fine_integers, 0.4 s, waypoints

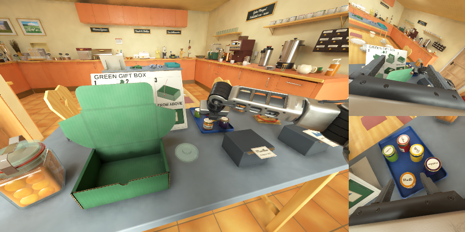R 584 -294 895, 59 -24 -77, -38 -93 0, 69. L 365 211 1245, 78 -62 -7, -59 -77 24, 110. Base. Head -12 29. Camera 129 -19 1181, 85 -19 -49, -21 -98 0
58443,-29369,89516,27838,-5452,10059,6889,36476,21054,124465,18960,-4067,16230,11000,0,0,0,-2142,5095

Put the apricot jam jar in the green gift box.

59115,-29614,86148,27835,-5445,10085,6889,36468,21054,124469,18957,-4069,16232,11000,-10,0,2,-2140,5094
